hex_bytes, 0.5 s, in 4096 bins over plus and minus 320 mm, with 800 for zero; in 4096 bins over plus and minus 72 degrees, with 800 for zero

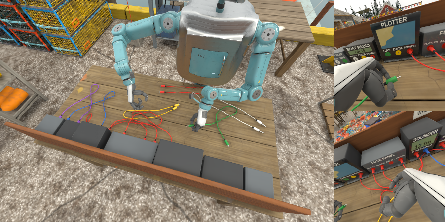R -137 690 461, 80 57 -21, -56 56 -61, 15, tips 18 26 107, 17 68 108, 7 43 74. L 124 801 370, -45 89 -6, -14 0 99, 1, tips 17 -34 106, 19 -57 108, 6 -44 63. Base. Camera 1672, -2 86 51, 100 3 0

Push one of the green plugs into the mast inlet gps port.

800800800800800800D7B80080080080080080080080080073772A6E38017F565CFE8800800800800800800800800800800800800
